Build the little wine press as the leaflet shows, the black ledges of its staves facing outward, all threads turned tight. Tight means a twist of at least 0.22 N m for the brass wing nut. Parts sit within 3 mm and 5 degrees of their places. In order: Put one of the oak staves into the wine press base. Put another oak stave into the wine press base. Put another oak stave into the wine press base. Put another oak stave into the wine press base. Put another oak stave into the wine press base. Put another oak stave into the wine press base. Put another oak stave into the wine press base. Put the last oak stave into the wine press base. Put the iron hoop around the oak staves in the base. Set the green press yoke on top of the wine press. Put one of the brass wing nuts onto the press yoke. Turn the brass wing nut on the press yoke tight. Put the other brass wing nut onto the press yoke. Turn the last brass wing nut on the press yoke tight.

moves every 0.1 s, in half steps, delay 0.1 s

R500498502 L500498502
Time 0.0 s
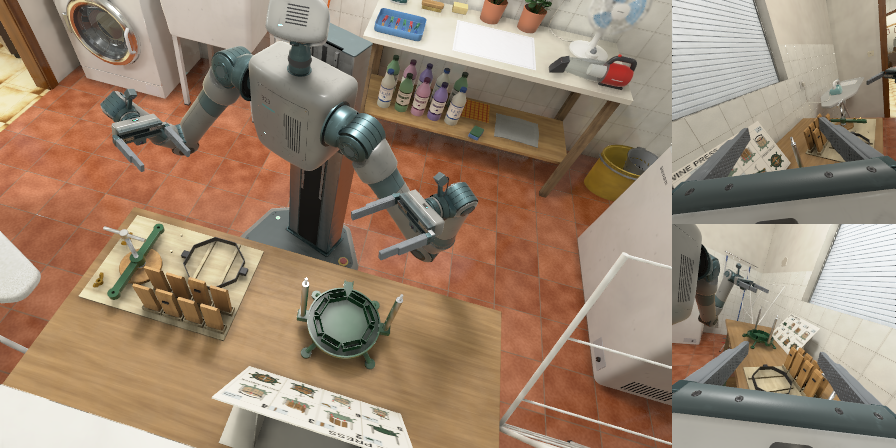C553 R403721460569507428430481431128e384784551 L538697390410507458459516590128e603774440

R500496502 L500496502
R500488502e500490500 L500488502e500490500
R500478502e502480500 L501478504e500480500
R501466504e502468502 L501466504e498468502
R501458504e502458500 L501456504e498458500
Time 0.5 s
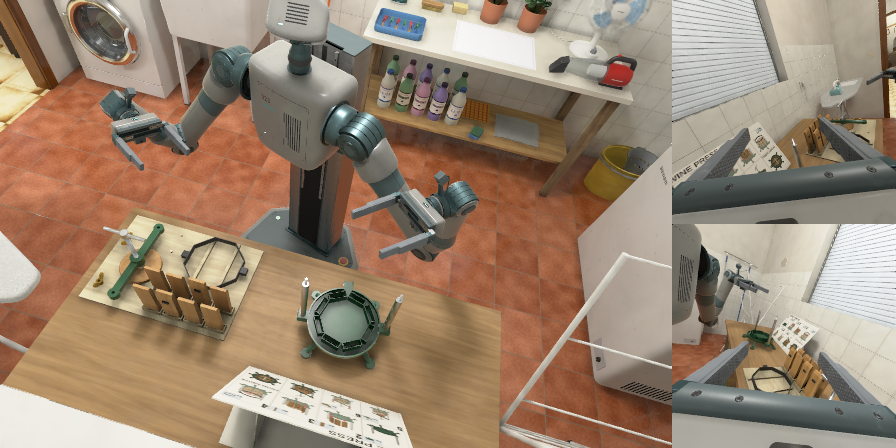C553 R403719460569507428430481431128e383783551 L538696390410507458459516590128e604772440

R500446502e498450500 L500446502e502448498
R500438502e491444497 L500436502e507440493
R500438502e491444497 L500438502e507440493
R500442502e496448499 L500442502e504446497
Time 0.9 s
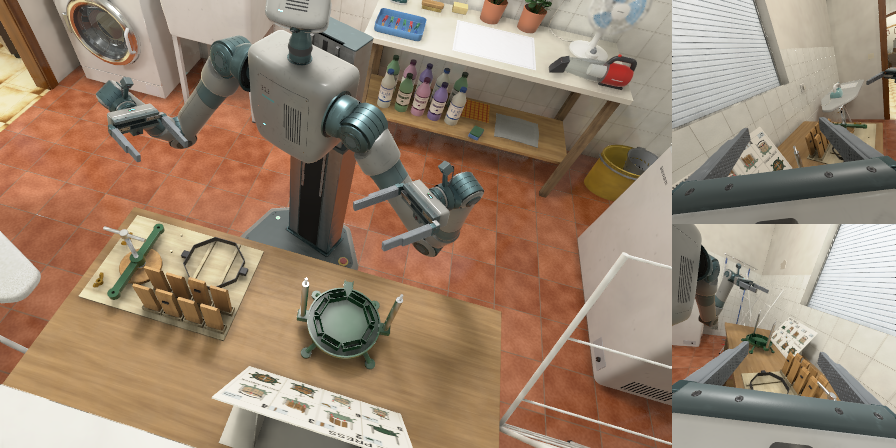C553 R403710460569507428430481431128e383774551 L538687390410507458459516590128e604763439

R500448502e500450500 L501448504e498450500
R500448502e502450500 L501448504e498450500
R500448502e502450500 L501448504e498450500
R500446502e500448498 L500446502e500448500
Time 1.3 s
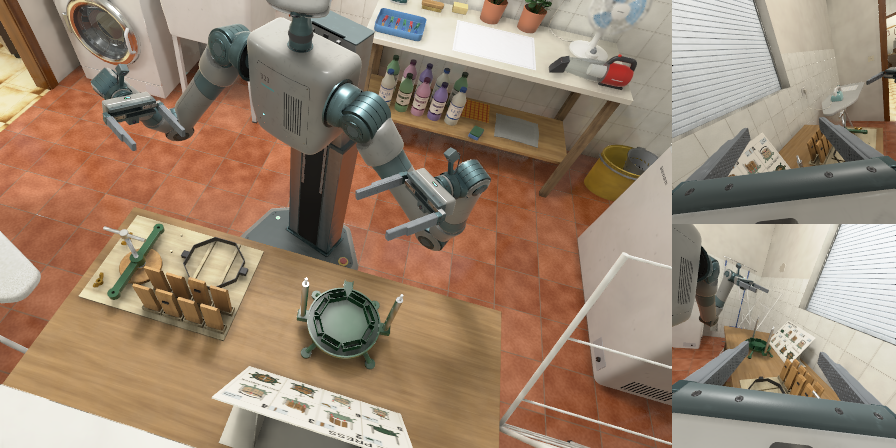C553 R403700460569507428430481431128e382765550 L538677390410507458459516590128e605754439

R500446502e498448498 L500446502e502448500
R501448504e500450500 L500448502e500450500
R501448504e500450500 L500448502e500450500
R501450504e502452500 L501450504e498452500
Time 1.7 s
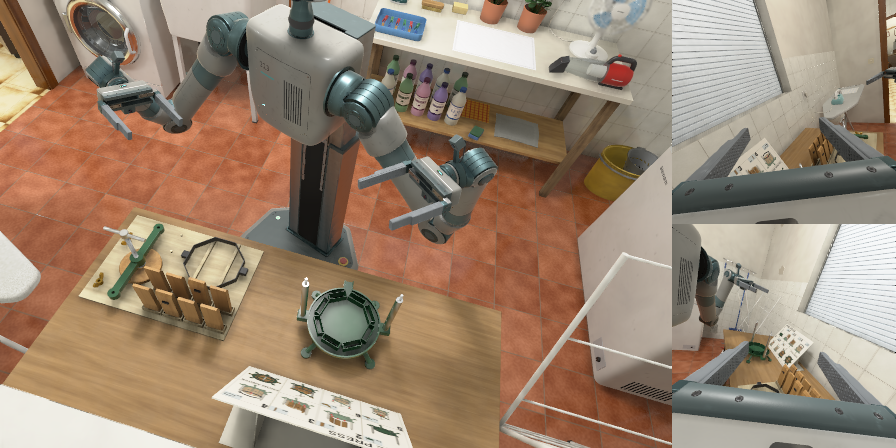C553 R403691460569507428430481431128e382755550 L538667390410507458459516590128e605744439

R500448502e500450500 L501448504e500450500
R500448502e500450500 L501448504e500450500
R500448502e500450500 L500446502e500450500
R500450502e502450500 L500448502e498450500
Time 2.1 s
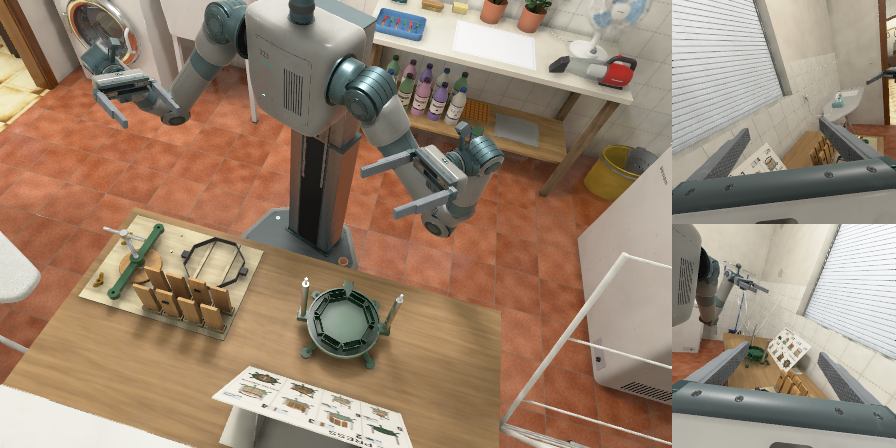C553 R403682460569507428430481431128e382746550 L538658390410507458459516590128e605735439

R500448502e502450500 L500448502e498450500
R500448502e502450500 L500448502e498450500
R501448504e500450500 L501448504e498450500
R501448504e500450500 L501448504e500450500
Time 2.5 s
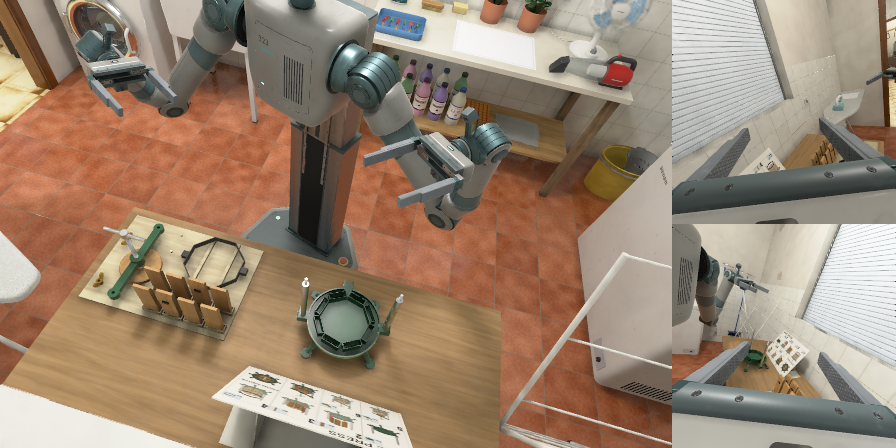C553 R403673460569507428430481431128e382737550 L538649390410507458459516590128e605726439

R501450504e500450500 L501448504e500452500
R500454502e504454501 L500454502e497456505
R500464502e511458504 L500464502e489464510
R500476502e511470502 L500476502e491476510
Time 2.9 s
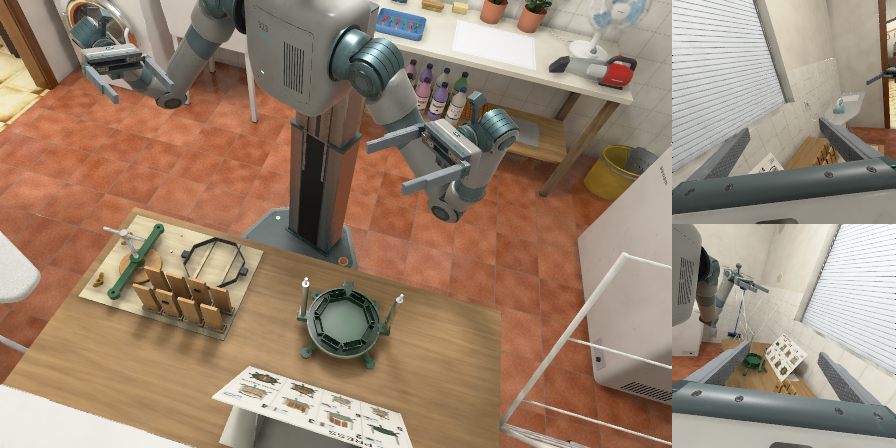C553 R403664460569507428430481431128e382728550 L538640390410507458459516590128e605717439

L501486504
R501494504
hold
hold
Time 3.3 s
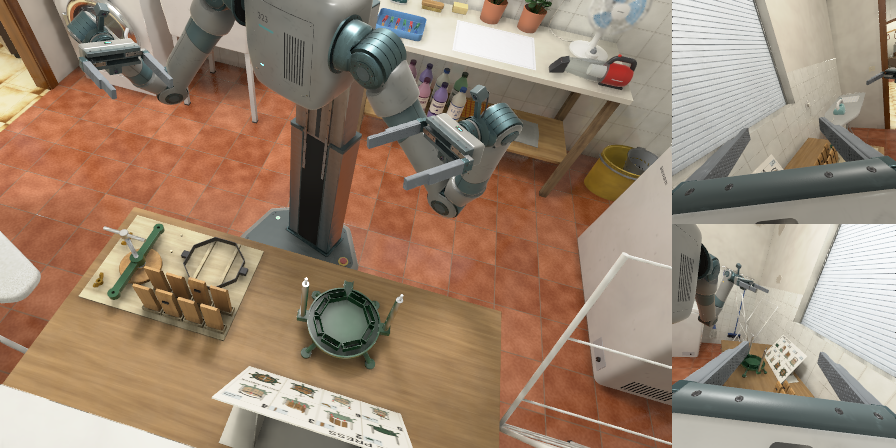C553 R403661460569507428430481431128e384725551 L538638390410507458459516590128e603714441

hold
B500501501
B500505507
B499512519
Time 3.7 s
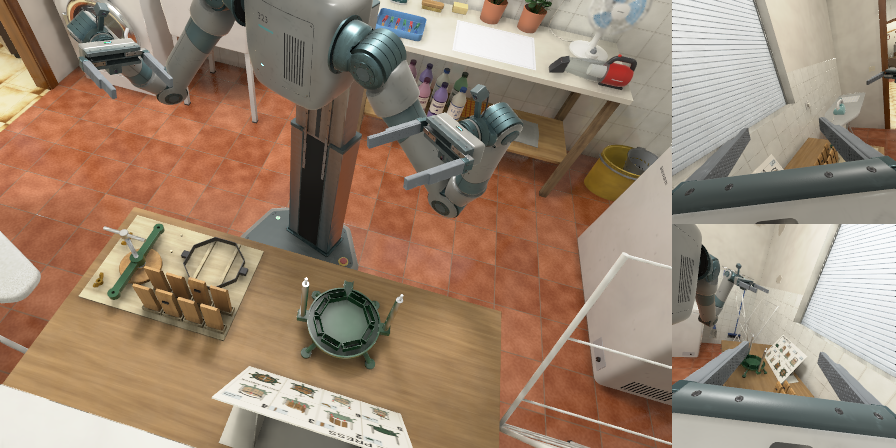C553 R403661460570507428431481431128e384724551 L538637390410507457459516590128e604714440

B497521534
B495530547
B494537557
B494542564
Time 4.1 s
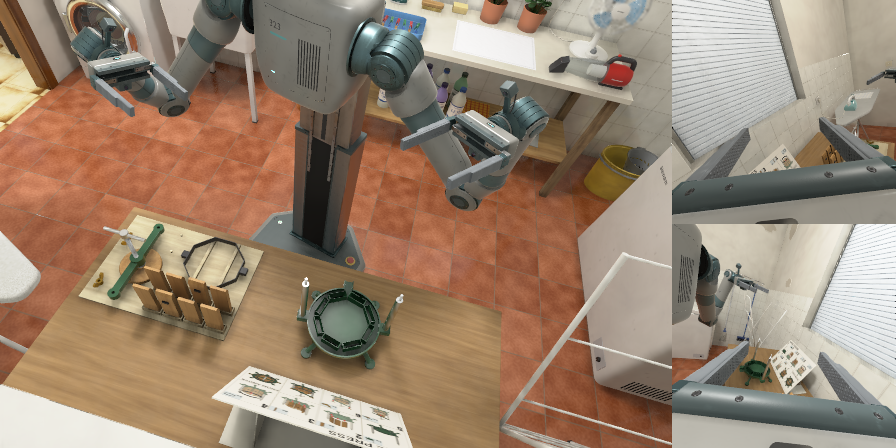C553 R419661445577507437439481423128e389724536 L561637391415507447449516584128e618714447

B493544570
B492545573
B492545572
B493543569
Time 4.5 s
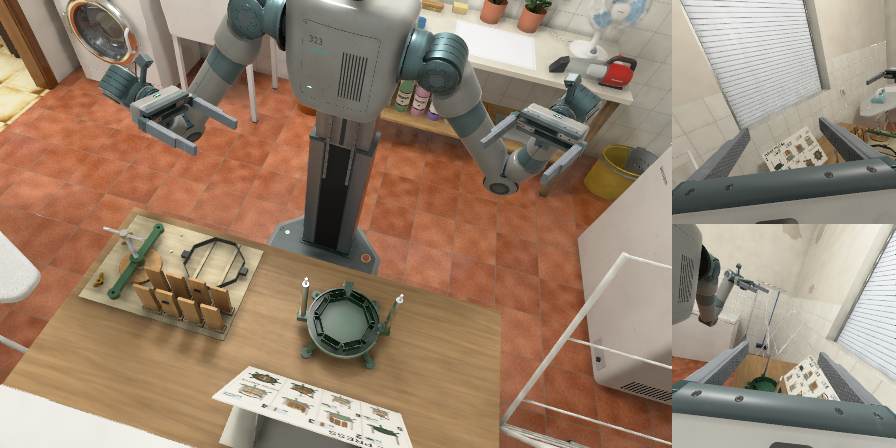C553 R456661421589507455457481412128e405724504 L607637398429507430432516572128e649714465

R499498504 B494539563
B495534554
B496527542
B498519530
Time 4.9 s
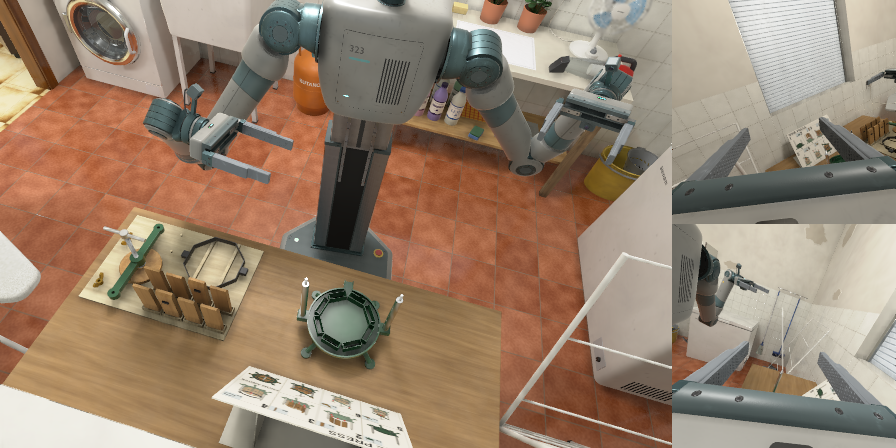C553 R491661408596507472474481405128e426724479 L643638413442507419420516558128e672714487

B499510516
hold
hold
hold
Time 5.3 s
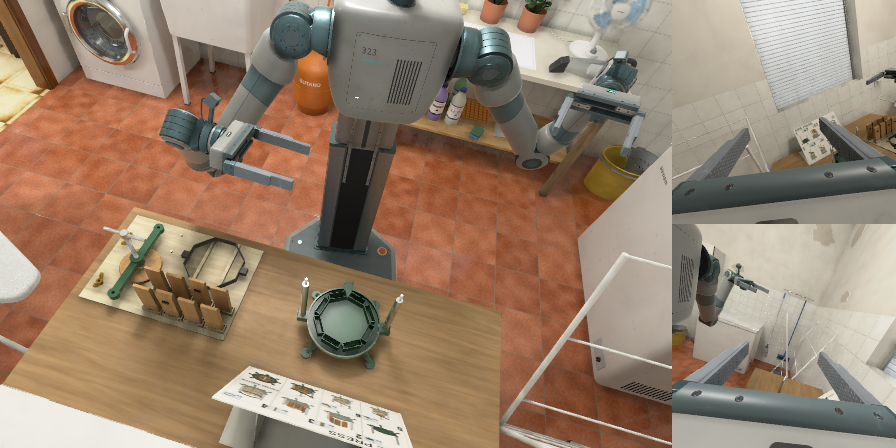C553 R499661406597507476478481404128e434724472 L650638417446507416418516555128e679714495

hold
hold
hold
hold
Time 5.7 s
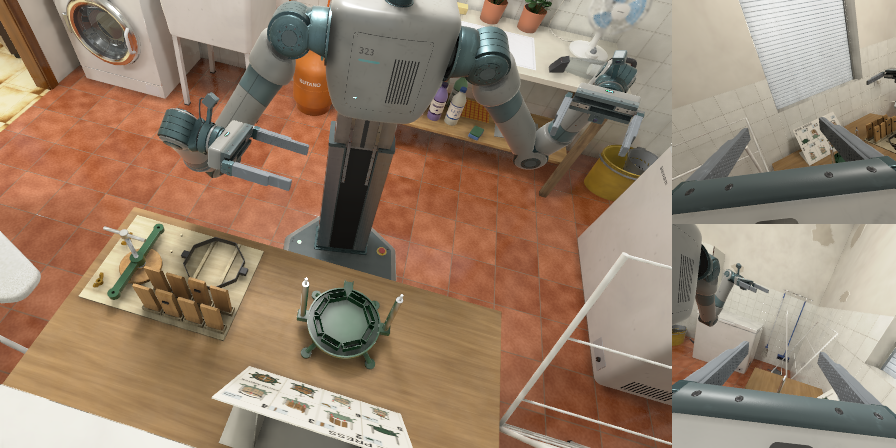C553 R498661406597507476477481405128e433724472 L649637417446507416418516555128e679714495

hold
hold
E493500
E471499
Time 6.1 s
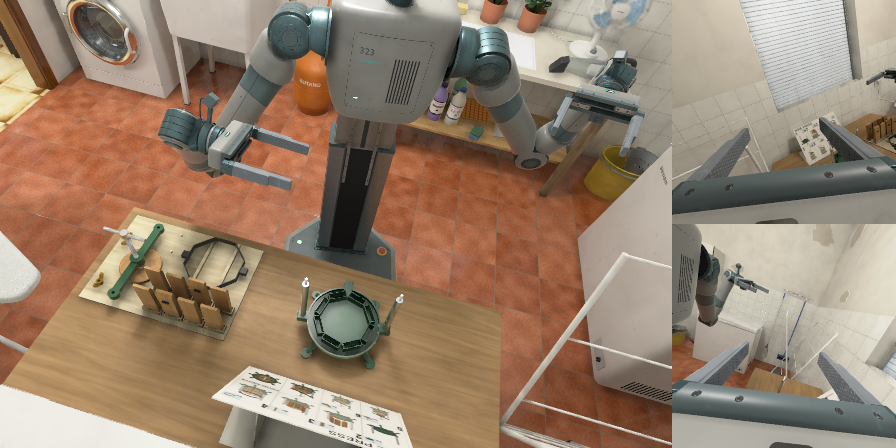C553 R498661406597507476477481405128e433724472 L649637417446507416418516555128e679714495

E439499
E405498
E378498
E363498
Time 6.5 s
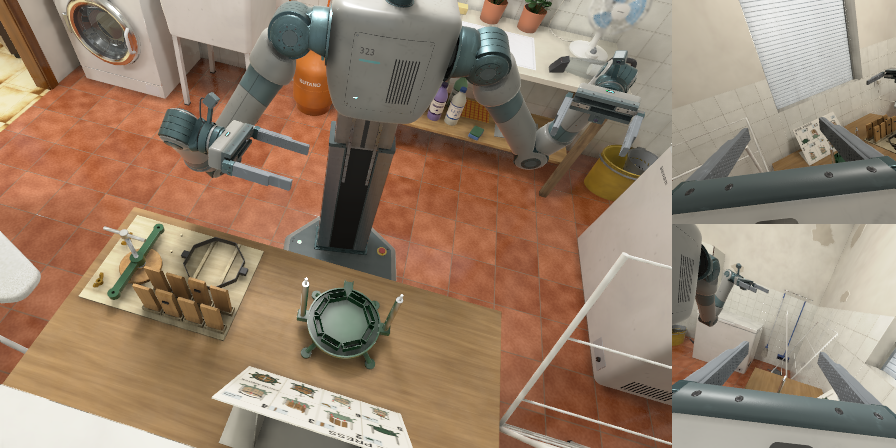C553 R498661406597507476477481405128e433724472 L649637417446507416418516555128e679714495

E362498
E375498
E400498
E435498
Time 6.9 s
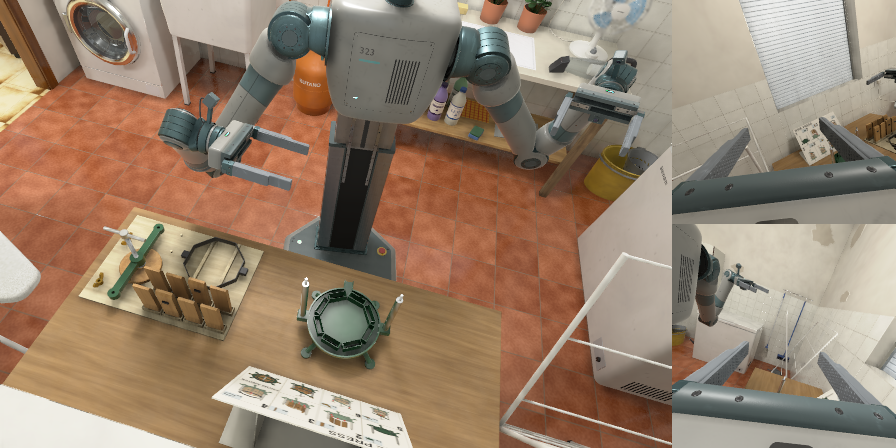C553 R498661406597507476477481405128e433724472 L649637417446507416418516555128e679714495

hold
hold
hold
hold
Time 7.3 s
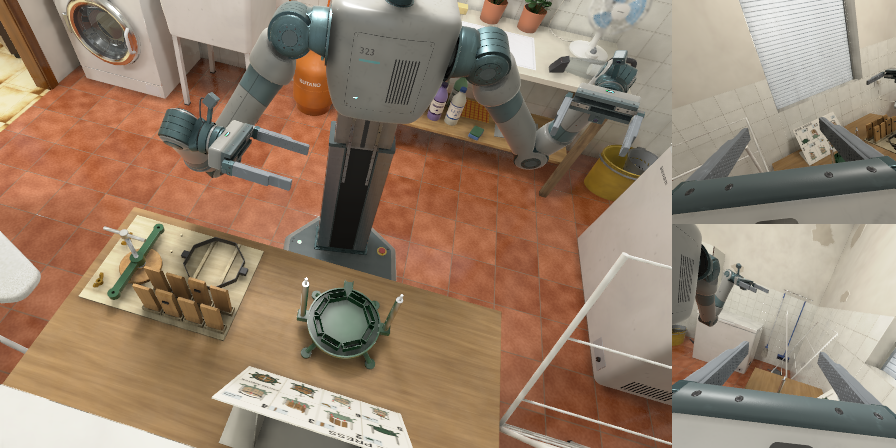C553 R498661406597507476477481405128e433724472 L649637417446507416418516555128e679714495

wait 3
R498500501
R496504498501500502500
R493514490502500506500e480488503
R486524481504500509500e464478504
R479538471507500512500e452470508
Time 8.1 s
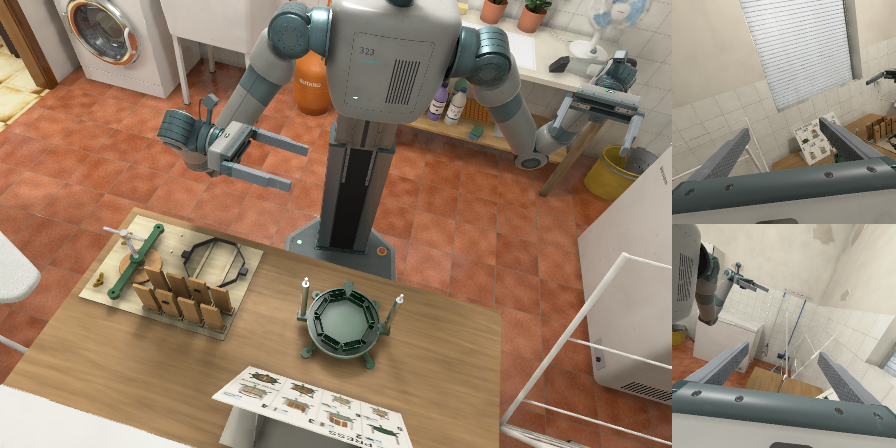C553 R497662405597508476478481404128e432724472 L649637417446507416418516555128e679714495

R473550463509500516500e443462507
R465562459511500522500e433452510
R457574455513502525500e425442513
R444588454514502529500e420432516
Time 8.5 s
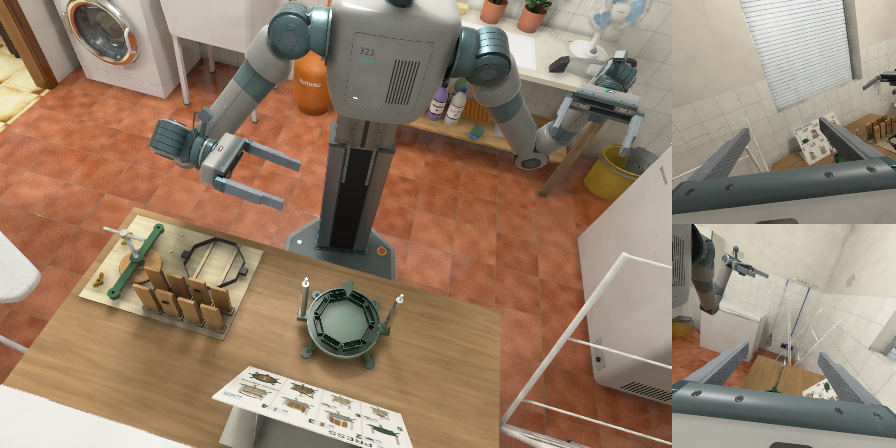C553 R493670398596519477480484403128e423718474 L649637417446507416418516555128e679714495

R432598455515504531500e420426519
R420606459516506533500e420418519
R408610466516506535500e421414521
R395612475517506537500e427410522
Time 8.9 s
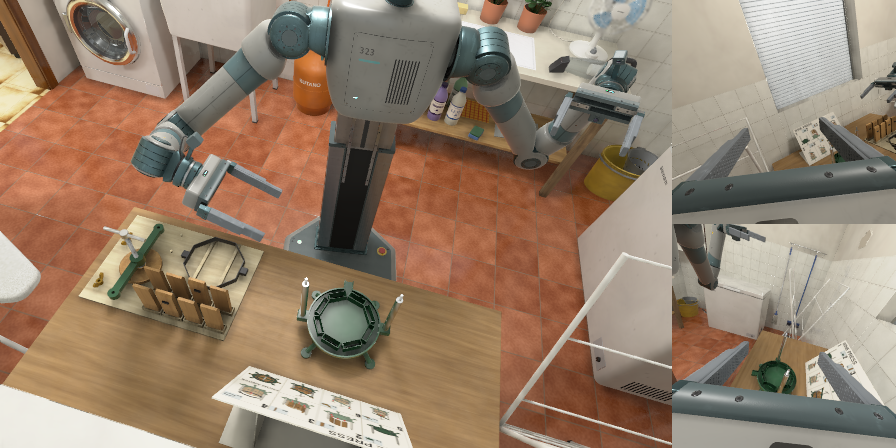C553 R482688390590537478481490402128e409705477 L649637417446507416418516555128e679714495

R385608485517508537500e432408523
R381602493517508537500e439410522
R380592502516508535500e447414519
R383578509514506532500e456422518
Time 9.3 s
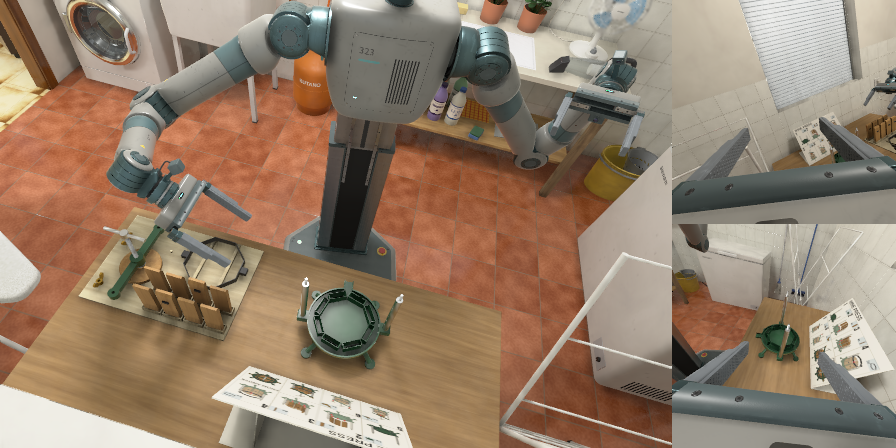C553 R465705386581556480479495402128e396689481 L649637417446507416418516555128e679714495

R393562514511506529500e465432516
R410548516511506525500e473444515
R431534514507504520500e482458509
R455520510504502512500e489474505
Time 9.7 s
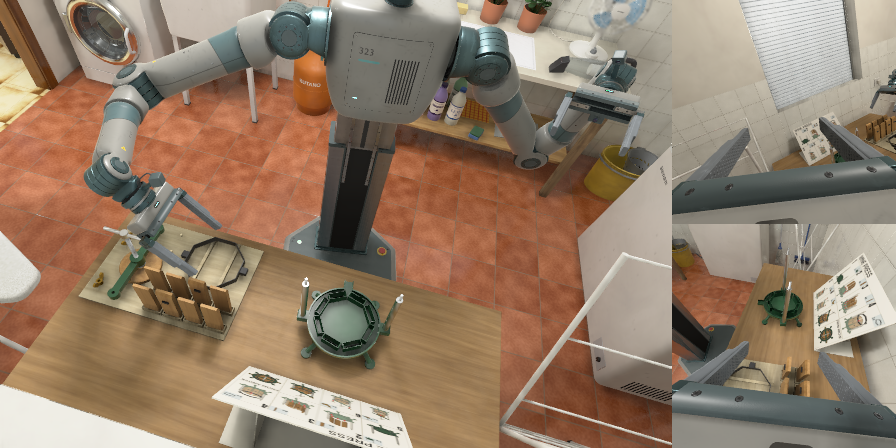C553 R443720388567573483476499403128e389677484 L649637417446507416418516555128e679714495

R478510507e494486502
Re497494500
R500498503501500502500
hold
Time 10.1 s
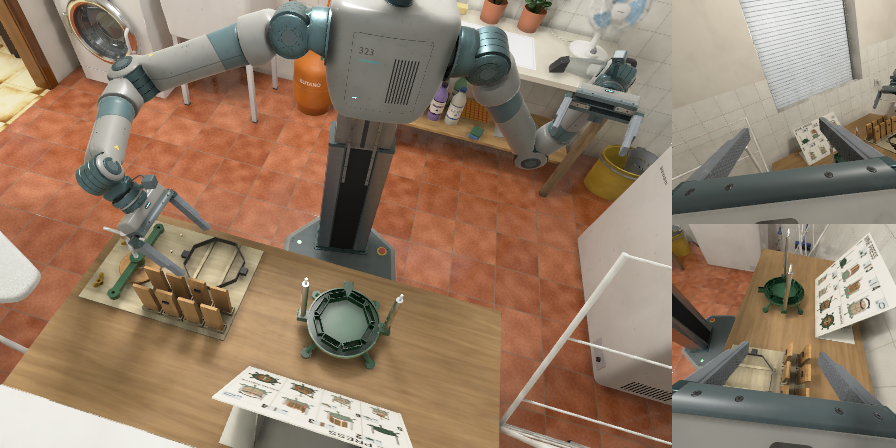C553 R437723389563576484475500403128e388673485 L649637417446507416418516555128e679714495

hold
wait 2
R502498503
R504496505
hold
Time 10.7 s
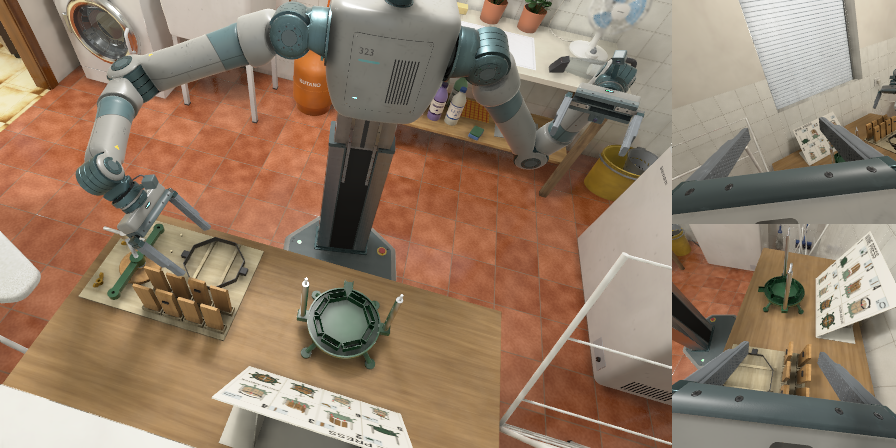C553 R437723389562577484475500403128e388673484 L649637417446507416418516555128e679714495

hold
hold
R511500492502502506460
R524508482502502513460
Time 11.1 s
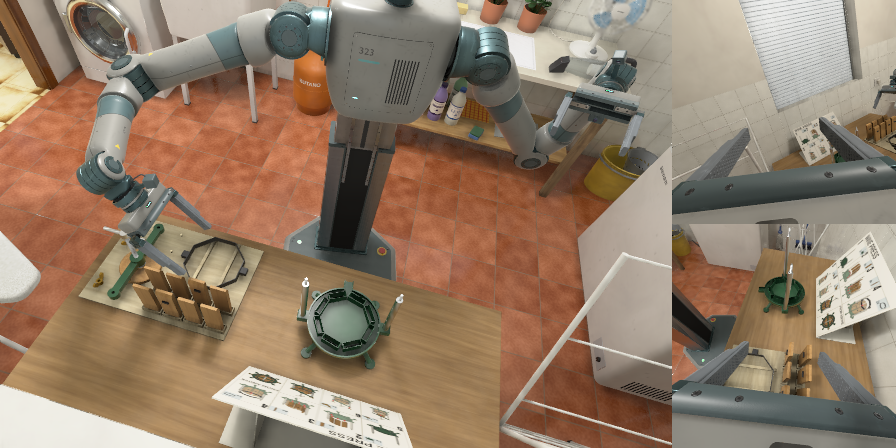C553 R437723389562577484475500403128e388672485 L649637417446507416418516555128e679714495

R540534470504500519460
R548564464506500525460
R550588460507502530460
R546596464506502532485
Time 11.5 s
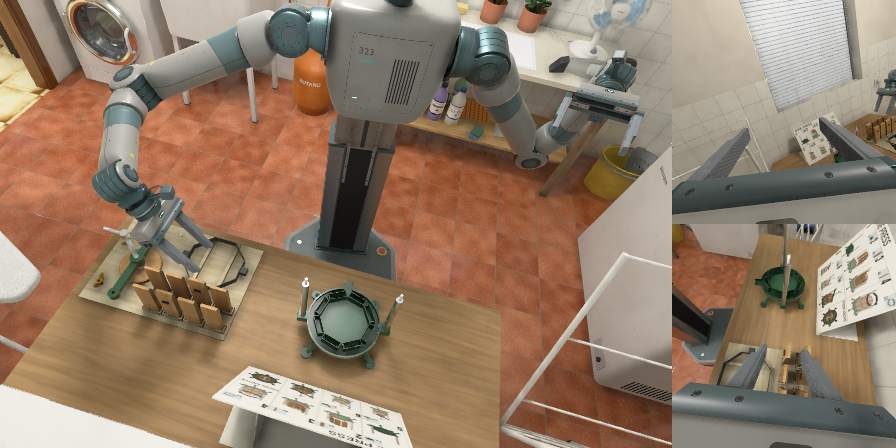C553 R443729385554583486474500403049e391677477 L649637417446507416418516555128e679714495

R535588474506502528500
R523572483504500522500
R510544493502500513500
hold
